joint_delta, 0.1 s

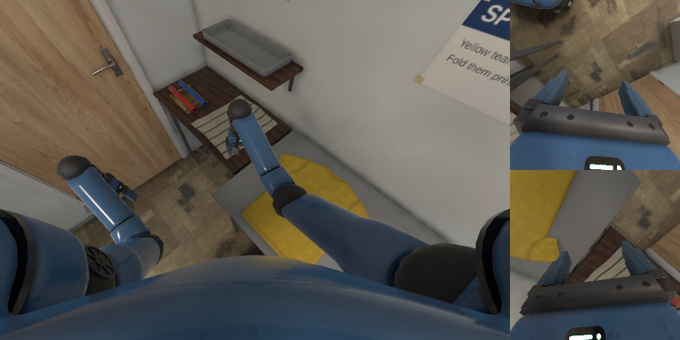R joints -28 36 74 0 -110 28, 567 49 207, 0 0 -100, 0 100 0, 94. L joints 45 15 99 0 -114 -45, 387 525 159, 0 0 -100, 0 100 0, 94. Torso joints 725. Base. Head 0 60. Camera 96 -1 874, 50 0 -87, 0 -100 0

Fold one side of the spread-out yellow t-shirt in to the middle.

R499499509500493501500 L500501506500494501500 T475 B500500500
